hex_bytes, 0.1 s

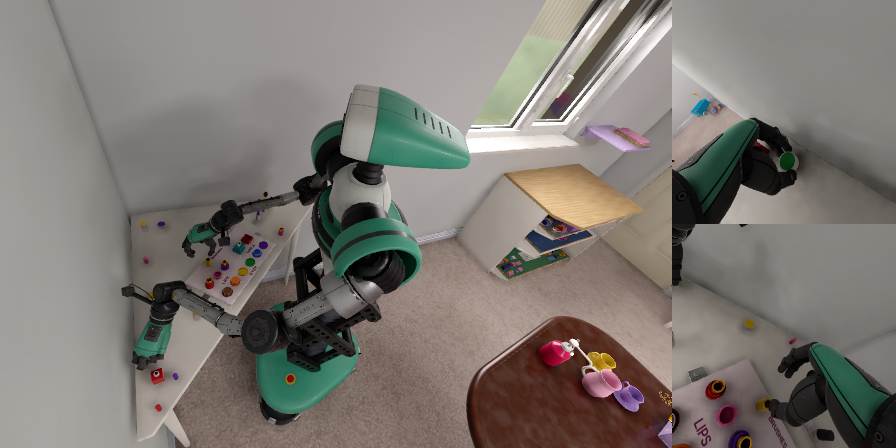R -271 919 667, 0 100 0, -99 0 -16, 41, tips 15 19 124, 24 75 125, 7 75 126, -9 40 66, -22 39 59. L -330 994 345, -14 99 1, 10 0 99, 25, tips 14 -28 125, 24 -67 126, 7 -68 126, -10 -40 65, -22 -39 59. Base. Camera 1019, 16 70 70, 97 -23 0

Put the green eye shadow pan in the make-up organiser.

7278CB8057FA80485E91B8008008008008008008008008008008008008008008007D48A675E7F57F189EE4E8008008008008008007F18127F6800800800800800800800800800
